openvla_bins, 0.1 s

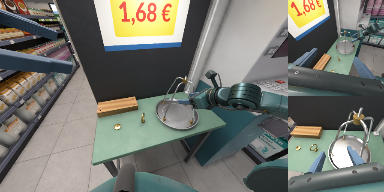R 207 12 468, -37 6 93, 85 -39 36, 66. L -173 -93 187, 60 -5 80, 57 72 -39, 110. Base. Camera 528, 0 -79 -61

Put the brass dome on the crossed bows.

111 135 131 126 120 122 153 128 128 128 128 128 128 255 128 128 128
